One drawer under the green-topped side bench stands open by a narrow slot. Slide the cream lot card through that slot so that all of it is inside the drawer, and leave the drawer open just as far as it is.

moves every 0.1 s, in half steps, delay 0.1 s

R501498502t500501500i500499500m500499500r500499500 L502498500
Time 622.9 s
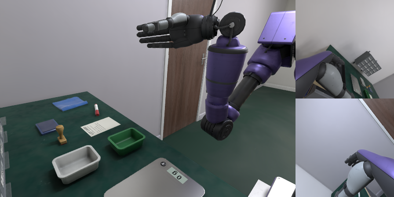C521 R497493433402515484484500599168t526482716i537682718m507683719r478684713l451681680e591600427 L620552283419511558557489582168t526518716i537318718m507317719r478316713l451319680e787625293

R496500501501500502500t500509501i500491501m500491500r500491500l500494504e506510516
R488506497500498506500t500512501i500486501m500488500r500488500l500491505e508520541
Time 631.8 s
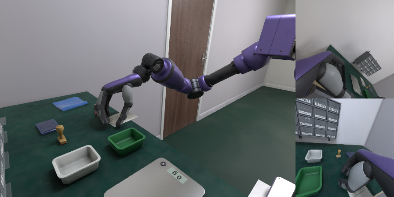C521 R463589408490590458401486493030t526554718i537610719m507610719r477609712l452615691e584582519 L620552283419511558557489582168t526518716i537318718m507317719r478316713l451319680e787625293

R498476500r501501501
R513468514r501502501
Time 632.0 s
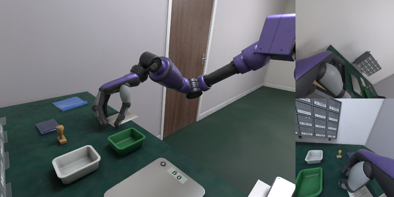C521 R461588406492591459401488493030t526554718i537610719m507610719r477609712l452615691e581581516 L620552283419511558557489582168t526518716i537318718m507317719r478316713l451319680e787625293

R531468533
R543476542
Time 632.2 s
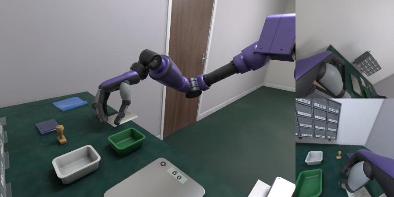C521 R462585407492591459401488494029t526554718i537610719m507610719r478610713l452615691e581580517 L620552283419511558557489582168t526518716i537318718m507317719r478316713l451319680e787625293

R536488536
R521498522
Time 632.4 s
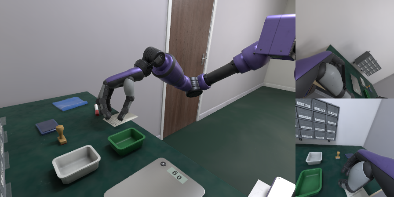C521 R466582411490590458401486494029t526554718i537610719m507610719r478611713l452615691e584580522 L620552283419511558557489582168t526518716i537318718m507317719r478316713l451319680e787625293

R510502509
hold
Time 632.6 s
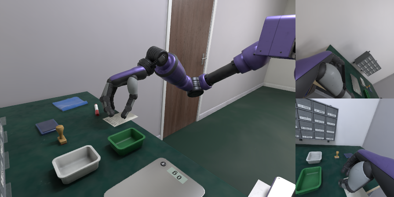C521 R468581414490590458401486494029t526554718i537610719m507610719r478611713l452615691e587581524 L620552283419511558557489582168t526518716i537318718m507317719r478316713l451319680e787625293

hold
hold
